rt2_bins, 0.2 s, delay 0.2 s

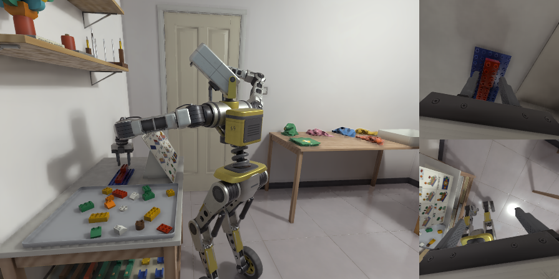R 345 -205 429, 0 0 -100, 0 -100 0, 110. L 475 415 64, 0 0 -100, -52 -86 0, 44. Base. Camera -688 777 503, 72 -64 -25, -66 -75 1

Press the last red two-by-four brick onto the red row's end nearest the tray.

0 128 128 128 128 128 128 0 104 144 130 127 129 153 157 128 128 128
